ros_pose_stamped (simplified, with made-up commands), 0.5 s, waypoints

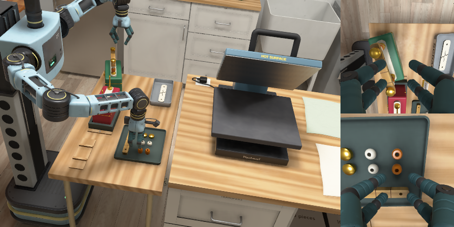R 546 -244 67, 0 0 -100, 0 -100 0, 33, tips 18 -24 131, 19 25 131, -19 24 131, -19 -24 131. L 361 267 261, 0 0 -100, 100 -1 0, 35, tips 18 26 131, 19 -25 131, -19 -25 131, -19 25 131. Base. Camera 736 -1334 1090, -4 79 -61, 99 12 9
right_pose: {position: {x: 0.5455, y: -0.2441, z: 0.0668}, orientation: {x: -1.000, y: -0.002, z: 0.001, w: 0.000}}
right_gripper: {position: 0.0328}
right_thumb: {thumb_x: 0.0182, thumb_y: -0.0244, thumb_z: 0.1308}
right_index: {index_x: 0.0186, index_y: 0.0245, index_z: 0.1310}
right_middle: {middle_x: -0.0186, middle_y: 0.0239, middle_z: 0.1310}
right_ring: {ring_x: -0.0186, ring_y: -0.0240, ring_z: 0.1311}
left_pose: {position: {x: 0.3608, y: 0.2670, z: 0.2611}, orientation: {x: -0.710, y: -0.704, z: -0.001, w: 0.001}}
left_gripper: {position: 0.0346}
left_thumb: {thumb_x: 0.0184, thumb_y: 0.0255, thumb_z: 0.1307}
left_index: {index_x: 0.0186, index_y: -0.0252, index_z: 0.1309}
left_middle: {middle_x: -0.0186, middle_y: -0.0252, middle_z: 0.1309}
left_ring: {ring_x: -0.0186, ring_y: 0.0254, ring_z: 0.1310}
base: {forward: 0.0000, left: 0.0000, turn_left: 0.000}

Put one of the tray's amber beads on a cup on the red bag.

right_pose: {position: {x: 0.5449, y: -0.2435, z: 0.0225}, orientation: {x: -1.000, y: -0.002, z: 0.001, w: 0.000}}
right_gripper: {position: 0.0327}
right_thumb: {thumb_x: 0.0182, thumb_y: -0.0243, thumb_z: 0.1307}
right_index: {index_x: 0.0186, index_y: 0.0254, index_z: 0.1310}
right_middle: {middle_x: -0.0186, middle_y: 0.0242, middle_z: 0.1311}
right_ring: {ring_x: -0.0186, ring_y: -0.0243, ring_z: 0.1312}
left_thumb: {thumb_x: 0.0184, thumb_y: 0.0249, thumb_z: 0.1306}
left_index: {index_x: 0.0186, index_y: -0.0253, index_z: 0.1309}
left_middle: {middle_x: -0.0186, middle_y: -0.0253, middle_z: 0.1309}
left_ring: {ring_x: -0.0186, ring_y: 0.0250, ring_z: 0.1309}
base: {forward: -0.0001, left: 0.0000, turn_left: 0.000}
